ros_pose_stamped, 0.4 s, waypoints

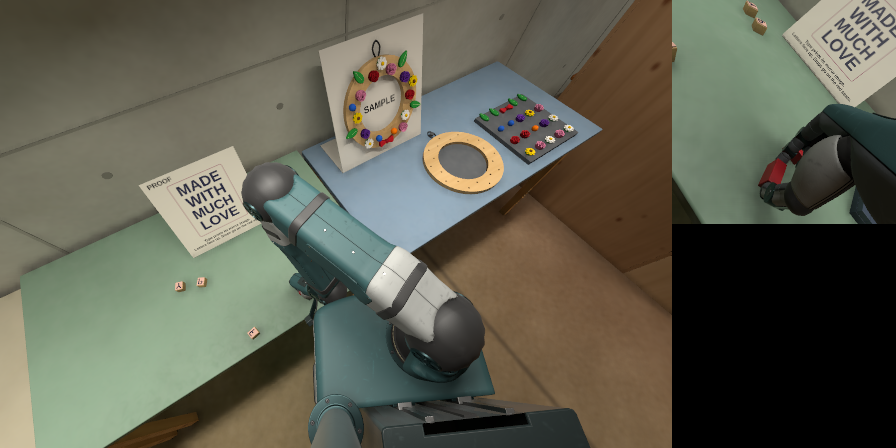R 267 256 22, -3 2 -100, 70 71 0, 13, tips 15 26 124, 16 65 125, 6 43 72. Base. Camera 5 168 945, 48 -4 -87, -8 -100 0
pose: {position: {x: 0.2668, y: 0.2563, z: 0.0223}, orientation: {x: -0.380, y: -0.925, z: -0.006, w: 0.018}}
gripper: {position: 0.0126}
thumb: {thumb_x: 0.0150, thumb_y: 0.0263, thumb_z: 0.1240}
index: {index_x: 0.0156, index_y: 0.0645, index_z: 0.1247}
middle: {middle_x: 0.0060, middle_y: 0.0433, middle_z: 0.0721}
base: {forward: 0.0000, left: 0.0000, turn_left: 0.000}

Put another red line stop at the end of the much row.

pose: {position: {x: 0.2745, y: 0.2487, z: 0.0445}, orientation: {x: -0.367, y: -0.930, z: 0.006, w: -0.001}}
gripper: {position: 0.0000}
thumb: {thumb_x: 0.0160, thumb_y: 0.0391, thumb_z: 0.1210}
index: {index_x: 0.0168, index_y: 0.0535, index_z: 0.1217}
middle: {middle_x: 0.0060, middle_y: 0.0433, middle_z: 0.0676}
